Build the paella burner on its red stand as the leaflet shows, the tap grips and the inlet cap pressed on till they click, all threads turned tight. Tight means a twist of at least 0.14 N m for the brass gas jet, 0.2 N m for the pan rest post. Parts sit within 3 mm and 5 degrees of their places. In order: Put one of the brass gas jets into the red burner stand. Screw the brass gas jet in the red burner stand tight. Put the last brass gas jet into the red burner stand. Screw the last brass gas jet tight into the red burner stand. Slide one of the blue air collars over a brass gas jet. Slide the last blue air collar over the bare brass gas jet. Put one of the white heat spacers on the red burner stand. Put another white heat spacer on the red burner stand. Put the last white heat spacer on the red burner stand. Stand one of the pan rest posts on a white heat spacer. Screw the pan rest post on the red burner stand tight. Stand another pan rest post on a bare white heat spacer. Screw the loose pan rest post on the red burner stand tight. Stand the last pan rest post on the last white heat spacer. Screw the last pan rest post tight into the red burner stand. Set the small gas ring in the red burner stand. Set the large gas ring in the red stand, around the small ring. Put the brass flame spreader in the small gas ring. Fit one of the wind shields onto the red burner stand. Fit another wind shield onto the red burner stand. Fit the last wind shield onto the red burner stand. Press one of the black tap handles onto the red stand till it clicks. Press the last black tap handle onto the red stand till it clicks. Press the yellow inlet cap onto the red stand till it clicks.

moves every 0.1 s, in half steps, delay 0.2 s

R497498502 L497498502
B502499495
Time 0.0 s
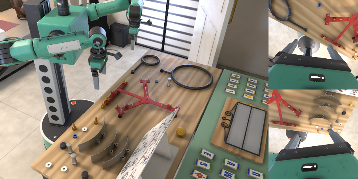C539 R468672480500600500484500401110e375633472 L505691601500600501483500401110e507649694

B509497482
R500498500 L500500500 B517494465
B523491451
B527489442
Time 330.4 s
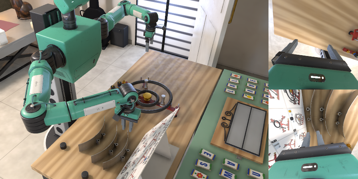C539 R498722448500600501407500537023e412672420 L534715640500600500469500405110e487674720

R486542466499510498500
R494536489
R497520499500502500500
hold
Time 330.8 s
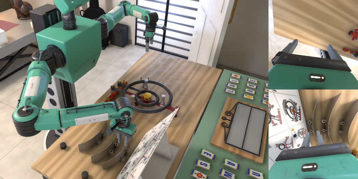C539 R494733437500600500411500545023e404676418 L534715640500600500469500405110e487674720

hold
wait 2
R499498503
hold
hold
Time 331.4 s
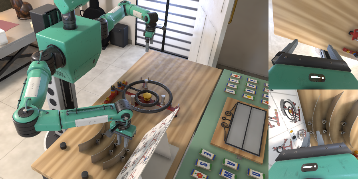C539 R494733437500600500411500546023e404677418 L534715640500600500469500405110e487674720

hold
R498518501
R498538501
R500542500498502501500
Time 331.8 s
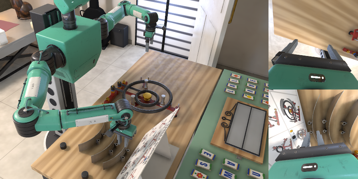C539 R494734438500600500411500546023e404677418 L534715640500600500469500405110e487674720

R500536500
R499528503499500498500
R499518503
R498508501
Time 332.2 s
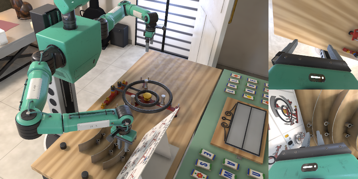C539 R495743438499600500412500547023e405680419 L534715640500600500469500405110e487674720

hold
hold
R496498497
R495498496500500500476
hold
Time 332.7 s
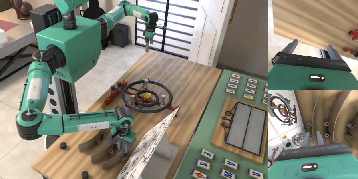C539 R495745438500600499411500546023e405681419 L534715640500600500469500405110e487674720

hold
hold
hold
hold
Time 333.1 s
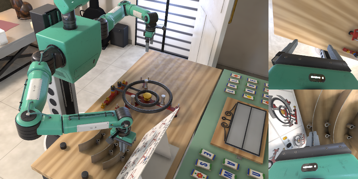C539 R494745437500600500411500547003e404681419 L534715640500600500469500405110e487674720

R499474498e504484500
R499448498
R498422501 L498498501
R496406502
R498396501
